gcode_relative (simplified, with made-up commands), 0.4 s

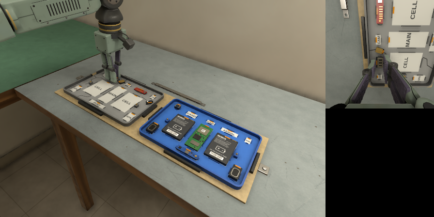R 784 94 23, 0 0 -100, -95 33 0, 18. Camera 219 -205 381, 77 16 -62, 26 -96 7

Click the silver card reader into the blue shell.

G91 G1 X-1.3 Y-3.6 Z19.4 A0.0 B0.0 C0.0 S0.3
